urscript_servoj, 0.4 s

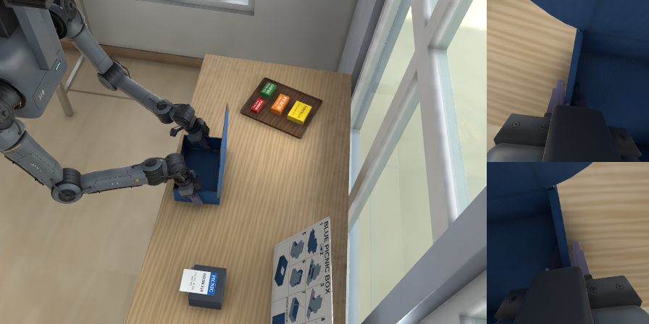R joints 21 5 -29 76 -2 -74 25, 594 -120 805, 39 -6 -92, 7 -99 10, 17. L joints 17 6 -31 83 19 -78 14, 573 140 817, 39 12 -91, 7 -99 -10, 16. Torso joints 475. Base. Camera 834 -971 2324, -5 57 -82, 99 16 4
servoj([0.3623, 0.0913, -0.4986, 1.3336, -0.0340, -1.2895, 0.4301]) # right
rq_move(208) # right
servoj([0.2992, 0.1012, -0.5395, 1.4446, 0.3338, -1.3589, 0.2484]) # left
rq_move(211) # left
set_torso([0.475])
set_base([0.000, 0.000, 0.0000])

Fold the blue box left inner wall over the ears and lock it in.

servoj([0.3754, 0.1235, -0.5826, 1.3282, 0.0142, -1.2812, 0.4527]) # right
rq_move(255) # right
servoj([0.3130, 0.1125, -0.5889, 1.3925, 0.3527, -1.3318, 0.2681]) # left
rq_move(225) # left
